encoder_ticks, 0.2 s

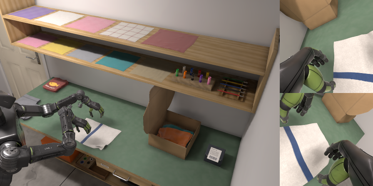R joints 69 -6 -78 83 28 -111 98, 484 88 119, 1 -2 -100, 91 -42 2, 55, tips 15 12 124, 21 82 125, 4 82 125, -13 82 122, -28 85 110. L joints 49 24 -24 78 44 -79 -9, 623 200 122, 2 -2 -100, -88 48 -2, 56, tips 15 -12 124, 21 -82 126, 4 -83 126, -13 -83 121, -28 -85 109. Torso joints 439. Base. Camera 280 -1255 1384, 37 73 -58, 89 -45 0
2828,1982,1160,2997,2371,786,3167,55,15,12,124,21,82,125,4,82,125,-13,82,122,-28,85,110,2608,2316,1772,2939,2554,1151,1951,56,15,-12,124,21,-82,126,4,-83,126,-13,-83,121,-28,-85,109,439,0,0,2048

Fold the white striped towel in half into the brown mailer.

2828,1984,1161,2998,2372,787,3167,55,15,12,124,21,82,125,4,82,125,-13,83,122,-28,85,110,2609,2315,1771,2938,2552,1151,1951,56,15,-12,124,21,-83,126,4,-83,126,-13,-83,121,-28,-85,109,439,-12,35,2012
